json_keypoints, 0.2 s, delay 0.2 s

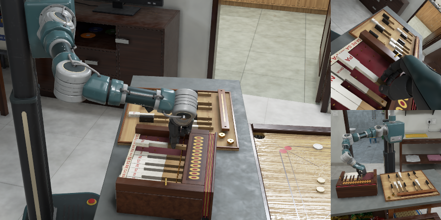R 431 -449 140, -6 -1 -100, 15 99 -2, 7, tips 15 37 125, 21 60 126, 4 59 125, -10 41 66, -21 39 60. Base. Camera 229 -1686 960, 12 86 -49, 99 -12 2
{"arm": {"points": [438.1, -447.7, 259.6, 428.9, -462.7, 140.2, 432.9, -436.0, 139.5], "thumb": [15.0, 37.4, 125.1], "index": [21.3, 60.4, 126.3], "middle": [3.8, 58.5, 125.1], "ring": [-9.9, 40.6, 66.2], "little": [-21.5, 39.0, 59.8]}, "base": [0.0, 0.0, 0.000]}

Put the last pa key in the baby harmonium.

{"arm": {"points": [437.3, -447.9, 254.9, 428.7, -459.5, 135.3, 431.7, -439.7, 134.9], "thumb": [15.2, 55.6, 118.4], "index": [20.8, 52.5, 123.8], "middle": [4.2, 50.2, 121.5], "ring": [-10.0, 40.7, 66.2], "little": [-21.1, 39.8, 59.4]}, "base": [-0.2, 0.0, 0.000]}
